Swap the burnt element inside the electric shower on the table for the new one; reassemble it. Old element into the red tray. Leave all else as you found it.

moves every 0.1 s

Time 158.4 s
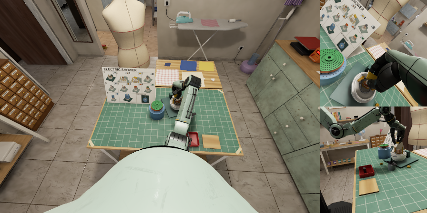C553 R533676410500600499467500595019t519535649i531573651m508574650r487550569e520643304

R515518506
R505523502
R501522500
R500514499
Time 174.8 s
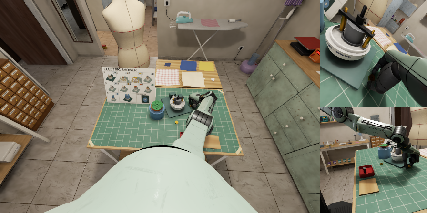C553 R568713414500600500467500594014t519533648i520580650m508552590r487548580e543619320

Rt500504500i500495500
Ri501495500
Rt500504500i501494500
Rt500504500i501493500
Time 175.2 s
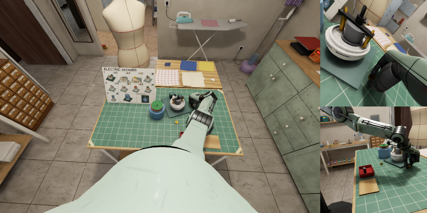C553 R568713414500600501467499594009t519536649i521577651m508552590r487548580e543619320

hold
Rt501500500i500497499
Rt501505499i501493498m500500498r500500499
Rt501510497i502488496m500499496r500500496
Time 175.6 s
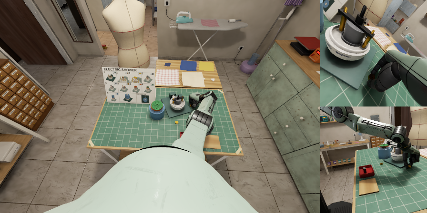C553 R568713414500600501467499594008t520536649i521575651m508553589r487548579e543619320

R499501498t501513496i502486496
R499493498m500500496r500500496
R499483499t501513497i502486496m500500496r500500497
R497472500500497500500m500500496r500500497
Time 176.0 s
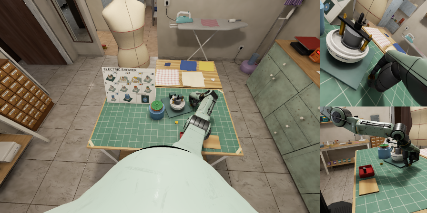C553 R567708413500600500467500594007t520537648i521574650m508552584r487548574e541625316

R493463500500494500500m500500496r500500497
R490458500499492500500i502487496m500500496r500501497
R488455500499490500500
R488452501499489501500t501513496m500500496r500501497
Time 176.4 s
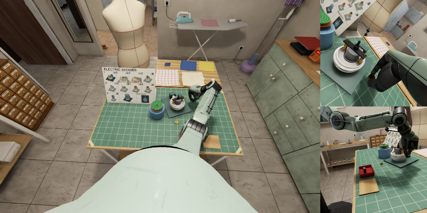C553 R563689413501600500454500589007t520537649i521574650m508552579r487549571e538629313

R487451501499488501500
R486454501499487501500m500501497r500501497
R483465501499486501500
R481476501500484501500
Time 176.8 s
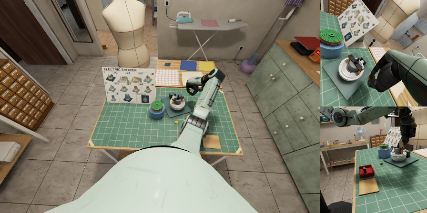C553 R556672413500600500437500578007t519537648i521574650m508553576r487550568e539625317

R481486501500482500500m500501499r500501499
R480493501499482500500
R480497501499483501500
R482501500499484501500
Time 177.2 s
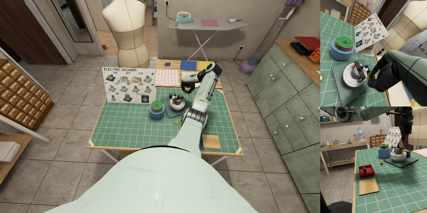C553 R548669414501600500419500558007t519537648i521574650m508554575r487551567e538619322

R485509500500487501500
R489516500500491500500
R495520500500495500500
R499518500
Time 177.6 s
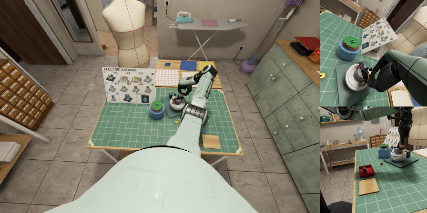C553 R544677414500600500412500548007t519537648i521574650m508554575r487551567e537616326

R501510500
hold
hold
hold
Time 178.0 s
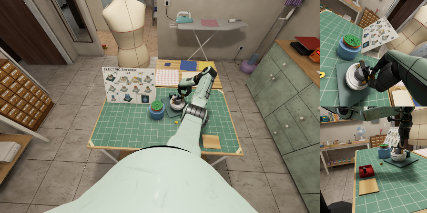C553 R544678414500600500412500548007t519537648i521574650m508554575r487551567e537615326

R500503500
R501506501
R501507501
R501506500500501500500
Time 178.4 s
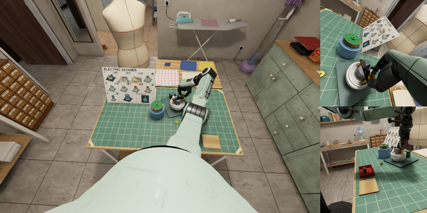C553 R544680414500600500413500549008t519537648i521574650m508554575r487551567e537615326

R500505500500507500500
R500502500500513500500
R500500500500515500500
R500501501500516500500
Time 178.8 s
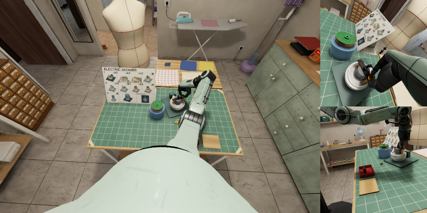C553 R544681414500600500423500564008t519537648i521574650m508554575r487551567e535622322

R500501501500516500500
R500500500500516500500
R500501500500516499500
R500501500500516499500
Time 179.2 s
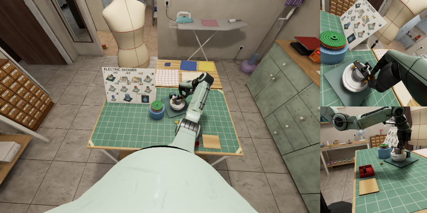C553 R544681414500600499442501581008t519537648i521573650m508554575r487551567e532630315

R500501500501516500500
R500501500501515500500
R500501501500515500500
R500501501500515500500
